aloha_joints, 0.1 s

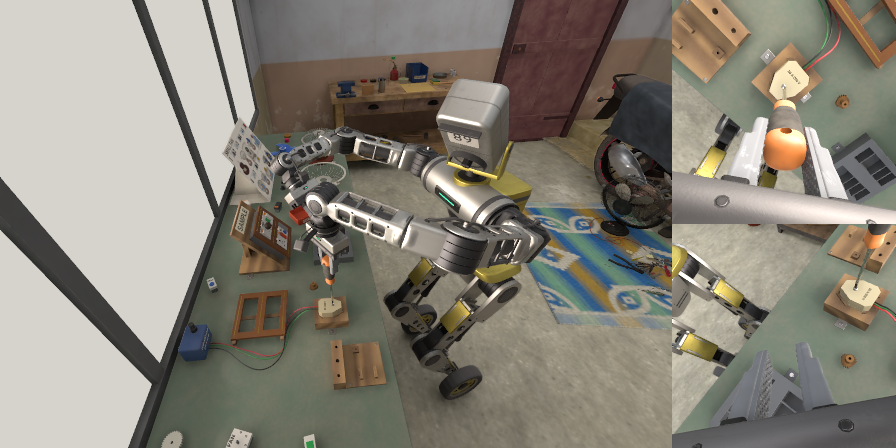R joints 104 40 -98 72 -35 92 94, 465 -139 215, -36 61 -71, 86 50 0, 23. L joints 116 15 -103 68 -65 94 70, 509 70 227, 0 0 -100, 32 -95 0, 30. Torso joints 329. Base. Camera 652 597 808, -23 -74 -63, -94 34 -5
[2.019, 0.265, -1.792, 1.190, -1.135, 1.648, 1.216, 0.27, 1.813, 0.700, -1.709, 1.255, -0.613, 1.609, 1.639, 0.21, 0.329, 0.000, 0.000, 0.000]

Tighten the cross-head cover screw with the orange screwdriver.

[2.055, 0.257, -1.858, 1.190, -1.081, 1.612, 1.669, 0.01, 1.812, 0.700, -1.709, 1.255, -0.614, 1.607, 1.638, 0.21, 0.330, 0.000, 0.000, 0.000]
